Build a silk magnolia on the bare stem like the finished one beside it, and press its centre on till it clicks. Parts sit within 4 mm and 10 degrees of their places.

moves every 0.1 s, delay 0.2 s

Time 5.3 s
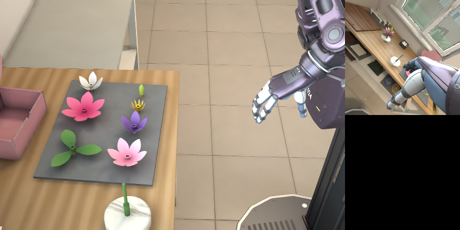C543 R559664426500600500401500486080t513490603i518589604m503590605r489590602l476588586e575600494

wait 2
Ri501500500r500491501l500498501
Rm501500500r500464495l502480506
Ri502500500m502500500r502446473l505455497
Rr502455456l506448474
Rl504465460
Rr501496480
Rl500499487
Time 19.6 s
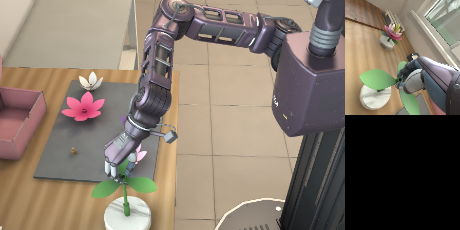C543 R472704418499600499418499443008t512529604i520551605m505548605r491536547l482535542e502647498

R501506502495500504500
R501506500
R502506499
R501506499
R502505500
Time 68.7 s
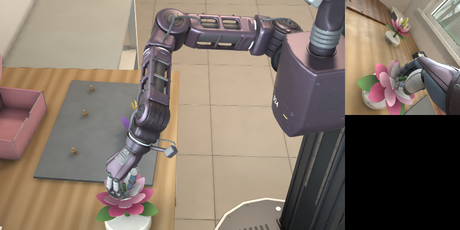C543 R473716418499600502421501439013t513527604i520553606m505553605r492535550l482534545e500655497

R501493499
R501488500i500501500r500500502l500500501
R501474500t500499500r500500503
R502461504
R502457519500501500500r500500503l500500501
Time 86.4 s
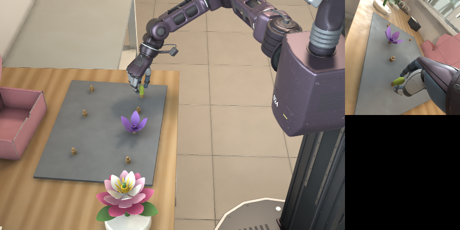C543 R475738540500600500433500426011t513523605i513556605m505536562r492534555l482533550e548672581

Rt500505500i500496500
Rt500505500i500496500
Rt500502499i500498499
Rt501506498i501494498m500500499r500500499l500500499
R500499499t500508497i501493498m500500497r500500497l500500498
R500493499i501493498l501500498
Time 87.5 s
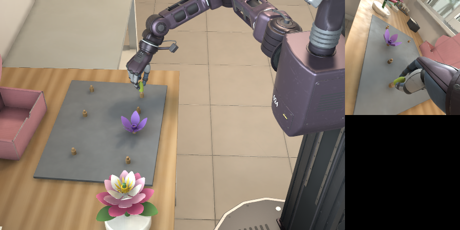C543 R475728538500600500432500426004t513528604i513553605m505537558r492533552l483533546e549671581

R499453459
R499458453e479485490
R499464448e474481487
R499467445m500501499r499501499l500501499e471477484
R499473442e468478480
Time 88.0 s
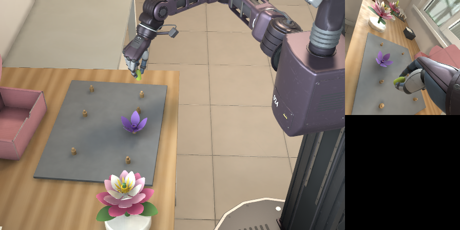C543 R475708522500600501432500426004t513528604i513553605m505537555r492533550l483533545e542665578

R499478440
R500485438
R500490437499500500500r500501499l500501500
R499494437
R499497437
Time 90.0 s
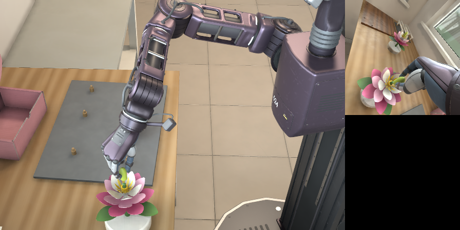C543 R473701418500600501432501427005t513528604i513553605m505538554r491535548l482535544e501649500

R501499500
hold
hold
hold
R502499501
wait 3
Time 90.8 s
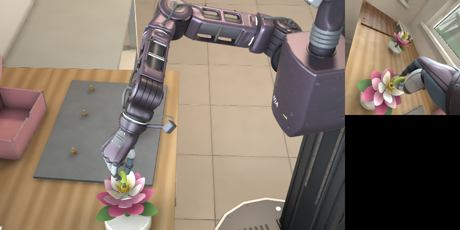C543 R473701418500600500432500427005t513528604i513553605m505538554r491535548l482535544e501649501

R501500499
R501502500499500501500
R501505500499500502500
R501506501499500503500
R501506500
R502506500500500502500
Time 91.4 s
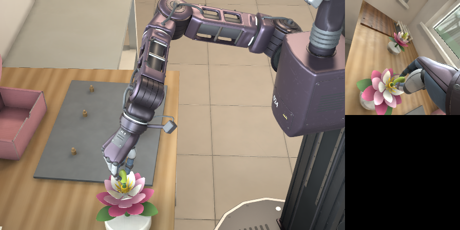C543 R473702418498600499432498427005t513528604i513553605m505538554r491535548l482535544e500650502

R502506499500500501500
R502506499
R501506499e500500499
R501506500
R501504500
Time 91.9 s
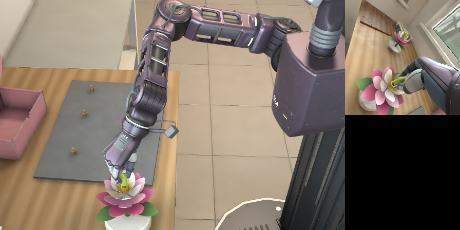C543 R473706418496600499432497427005t513528604i513553605m505538554r491535548l482535544e500651501

hold
hold
R501499499t501506498
R501498499t500503499i500497499
R502497499499500499500t500499500i500501500
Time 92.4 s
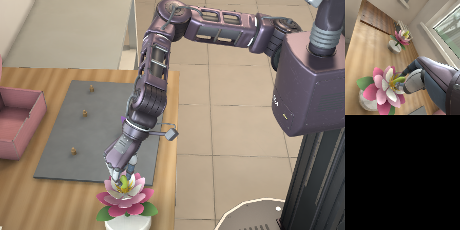C543 R473707418496600499432497427005t513528604i513553605m505538554r491535548l482535544e500651501

R502497499498500498500t500498500i500503500
R503498499496500495500t500496500i500505500
R504498498493500492500t500485500i500513500m500499502r500500502l500500501
R507498498491500488500t500485500m500500505r500498503l500500503
R510498498489499486500r500499505
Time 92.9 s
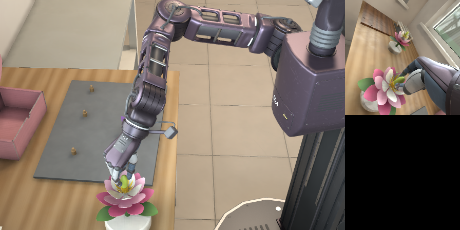C543 R473706417501600495432497427010t513525604i513557605m505538554r491535548l482535544e500652503

R511499499488499485500t500495500m500500505l500498504
R511500499488500486500m500499504r500500503
R509501499491500489500
R507503499494500493500r500500502l501500501
R504504499m500500501l501500501
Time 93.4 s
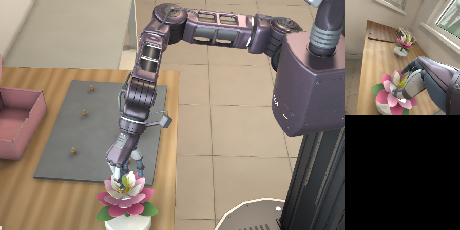C543 R478706416523595478432499427028t513511605i513567605m505537561r492534554l482533549e498659509

R502505499499500499500
R501507499l500500501
R501509499
R501510500
R501514500
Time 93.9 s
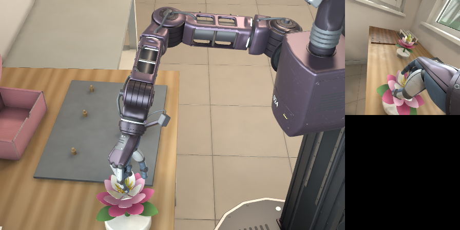C543 R479708416527593474432499427028t513511605i513567605m505536562r492534555l482533550e498662510

R500516500r500500501
R500518500
R500518500m500501502
R501519500r500500502e500504499
Rm500501503e500504499
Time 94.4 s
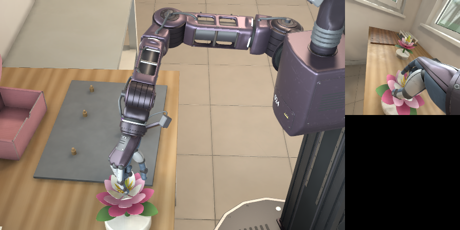C543 R479708416524593473432496427028t513511605i513567605m505536561r492534554l482533550e498663510

hold
hold
Rm500501504r500500503
hold
R500516500
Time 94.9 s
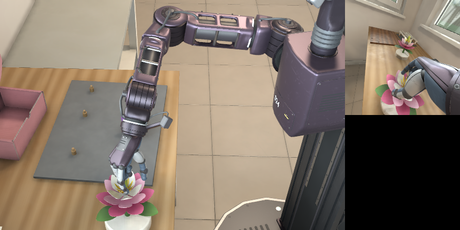C543 R479708416523593473432496427028t513511605i513567605m505536561r492534555l482533550e498661510

R500512500
R500505499
R499494499
R499482499503500498500m500501503
R500469498507500504500
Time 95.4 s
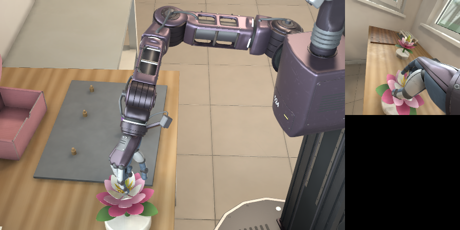C543 R479708416525593474432499427028t513511605i513567605m505537563r492534557l482533550e498661510

R505463500511500508500m500500499r500500499
R509462502514500512500m500499498r500500498
R514467507514499512500e511460493
R518471513512499511500m500499498
R521479517509500508500m500500499
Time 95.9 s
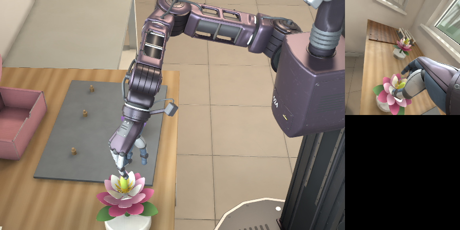C543 R481691418511599493432502427028t513511605i513567605m505537563r492534556l482533550e501646506

R520484517507500505500
R517491514505500503500
R512494509
R507497505
hold
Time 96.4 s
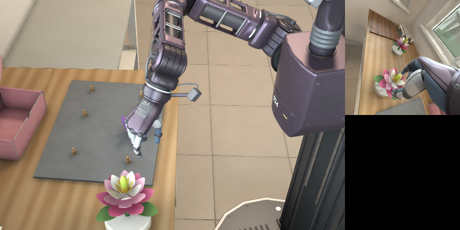C543 R488686425504600501432504427028t513511605i513567605m505537562r492534555l482533550e505637510

R502500500
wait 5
R501501499
hold
hold
hold
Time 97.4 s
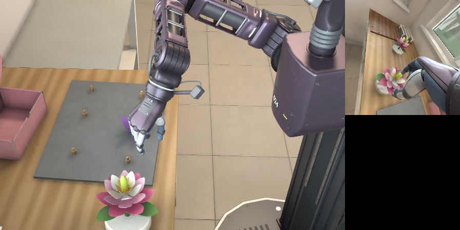C543 R489686426505600501432504427028t513511605i513567605m505537562r492534555l482533550e505637510

hold
hold
hold
hold
hold
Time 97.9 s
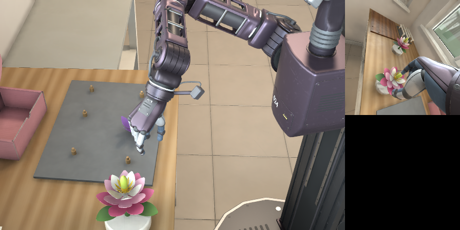C543 R489686426505600501432504427028t513511605i513567605m505537562r492534555l482533550e505637510

hold
hold
hold
hold
hold
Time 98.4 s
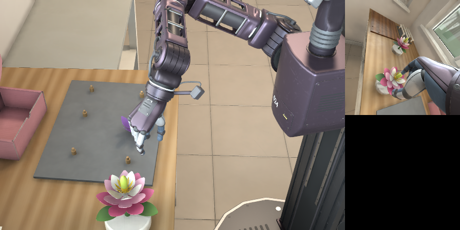C543 R489686426505600501432504427028t513511605i513567605m505537562r492534555l482533550e505637510

done
